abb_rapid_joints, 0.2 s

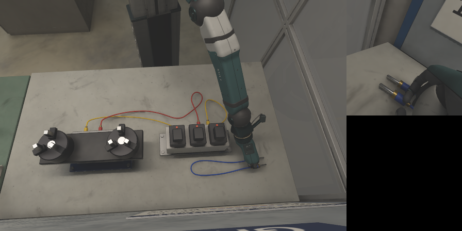R joints -11 105 31 3 24, 762 164 4, 5 26 -96, 99 -14 2, 3, tips 17 31 107, 20 54 101, 6 43 69. Torso joints 890. Base. Camera 829 -185 844, -38 11 -92, 31 95 -1
MoveAbsJ [-11.0,105.2,31.1,3.4,23.9], vmax, fine, tool0;
g_MoveTo 3.2;
Set_thumb [17.1,30.7,106.9];
Set_index [19.7,54.5,101.3];
Set_middle [6.3,43.4,69.3];
Set_torso [889.9];
Set_base [0.0,0.0,0.0];

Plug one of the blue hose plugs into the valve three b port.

MoveAbsJ [-11.0,107.0,28.4,5.1,24.0], vmax, fine, tool0;
g_MoveTo 18.8;
Set_thumb [16.7,25.6,107.0];
Set_index [15.8,77.2,108.7];
Set_middle [6.3,43.3,70.9];
